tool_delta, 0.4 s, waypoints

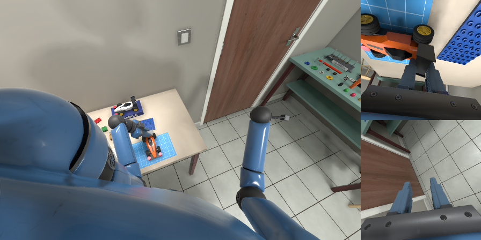R 437 628 425, 52 73 43, 8 46 -88, 39. L -199 766 412, 49 85 20, -36 -1 93, 24. Base. Camera 838, 0 83 55, 100 0 0

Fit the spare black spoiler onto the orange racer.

R499499501500500500500 L507498513500503499477 B500500500
